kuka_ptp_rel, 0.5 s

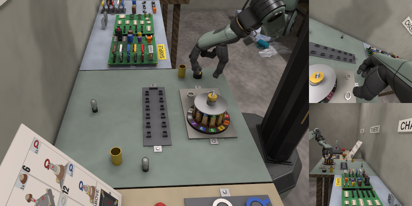R joints -61 -2 124 -39 -110 64, 359 267 113, -1 1 -100, 94 -35 -1, 42, tips 19 26 149, 31 86 150, 8 87 150, -13 48 79. Torso joints 670. Camera 454 967 572, 9 -74 -66, -99 -12 1

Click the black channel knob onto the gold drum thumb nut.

PTP_REL {A1 10.89, A2 -8.70, A3 -0.32, A4 0.84, A5 4.35, A6 9.52}
GRIP(41.8)
